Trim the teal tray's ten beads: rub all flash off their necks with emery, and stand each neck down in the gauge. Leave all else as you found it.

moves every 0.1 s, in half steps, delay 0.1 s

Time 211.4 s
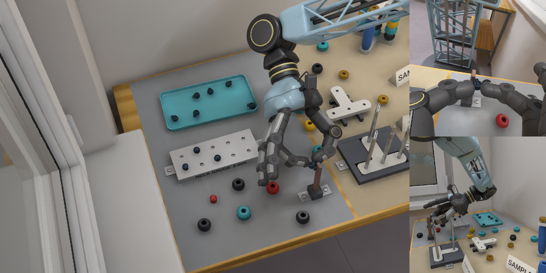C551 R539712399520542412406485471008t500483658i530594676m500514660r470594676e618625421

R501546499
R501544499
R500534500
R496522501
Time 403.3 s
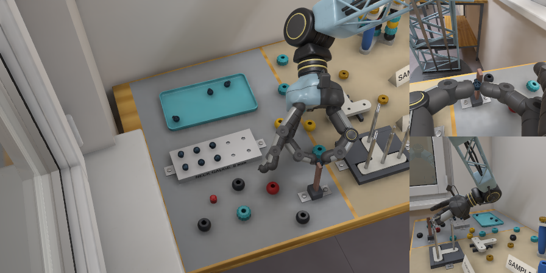C551 R543712400498542409400497501007t500483659i530594677m500513661r470605672e619607415

R500530497
R500524500
R500516503
R501500501
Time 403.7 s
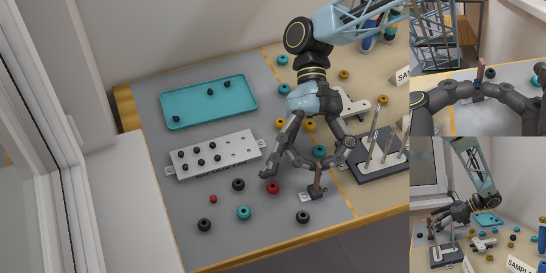C551 R543716400498542409400497501007t500483658i530594677m500514662r470605672e618610416

R501484501
R501470501
R500464500
R499468499
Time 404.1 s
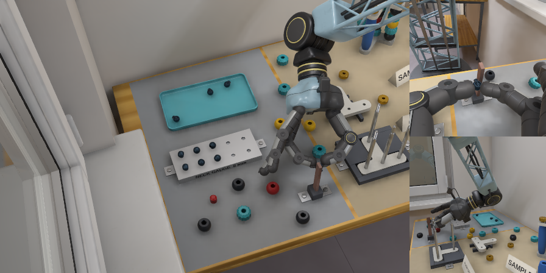C551 R543712401498543410400497501007t500483658i530594677m500514662r470605672e619608415

R500476497
R499492496
R499506496
R499520496
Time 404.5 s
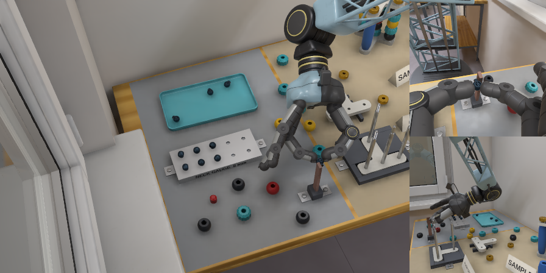C551 R543709400498543410400497501007t500483658i530594677m500514662r470605672e619605414

R499528496
R499532496
R500530497m500483490
R501524499
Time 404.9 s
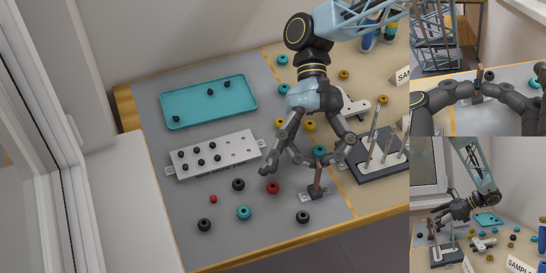C551 R543714400498542409400497501007t500483658i530594677m500514662r470605672e618608415

R501516501
R500500503
R500484503
R501470501
